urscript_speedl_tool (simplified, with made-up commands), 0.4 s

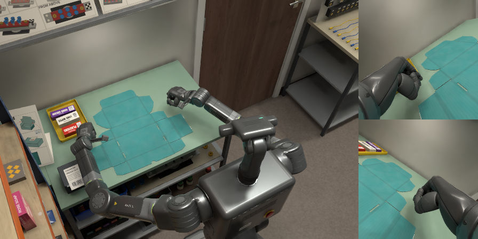R -27 1408 1224, -38 92 12, -62 -34 71, 0, tips 30 53 85, 17 52 126, 6 45 82, -10 40 76, -26 39 73. L -385 1424 1034, 10 92 38, 27 34 -90, 0, tips 21 -44 80, 17 -48 125, 6 -43 74, -10 -40 66, -22 -39 60. Base. Camera 2360, 1 78 62, 100 -2 0

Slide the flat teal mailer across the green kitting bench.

right: speedl(in_tool([-0.007, -0.017, 0.033, 0.00, 0.00, 0.00]), a=5)
right: rq_move(255)
right: set_thumb([-0.004, -0.005, -0.005])
right: set_index([0.000, -0.003, -0.002])
right: set_middle([0.000, 0.001, -0.011])
right: set_ring([-0.001, 0.001, -0.009])
right: set_little([0.000, 0.001, -0.007])
left: speedl(in_tool([-0.004, 0.015, 0.028, -0.06, 0.00, -0.01]), a=5)
left: rq_move(255)
left: set_thumb([0.000, 0.000, 0.000])
left: set_index([0.000, 0.000, 0.000])
left: set_middle([0.000, 0.000, 0.000])
left: set_ring([0.000, 0.000, 0.000])
left: set_little([0.000, 0.000, 0.000])
set_base([0.000, 0.000, 0.000])
